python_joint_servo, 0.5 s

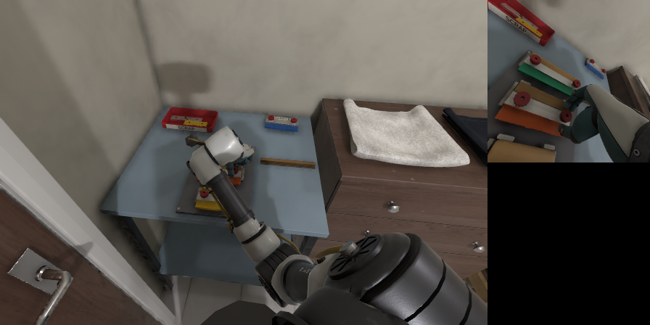R joints 19 10 103 -21 -98 48, 475 -364 55, -1 0 -100, 55 -83 -1, 34, tips 15 23 124, 24 71 125, 6 72 125, -10 41 59, -22 41 53. Torso joints 358. Base. Head -39 44. Camera 69 -55 611, 53 -45 -71, -63 -77 2
arm.servo_j([0.333, 0.169, 1.805, -0.361, -1.716, 0.838])
arm.gripper.move(0.034)
arm.move_thumb(0.015, 0.023, 0.124)
arm.move_index(0.024, 0.071, 0.125)
arm.move_middle(0.006, 0.072, 0.125)
arm.move_ring(-0.010, 0.041, 0.059)
arm.move_little(-0.022, 0.041, 0.053)
torso.move(0.358)
base.move(0.000, 0.000, 0.000)
head.move(-0.688, 0.771)

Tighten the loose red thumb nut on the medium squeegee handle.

arm.servo_j([0.154, 0.634, 1.975, 0.589, -1.379, 0.175])
arm.gripper.move(0.035)
arm.move_thumb(0.015, 0.021, 0.124)
arm.move_index(0.024, 0.072, 0.126)
arm.move_ring(-0.010, 0.041, 0.064)
arm.move_little(-0.021, 0.040, 0.059)
base.move(0.000, 0.000, 0.001)
head.move(-0.686, 0.772)
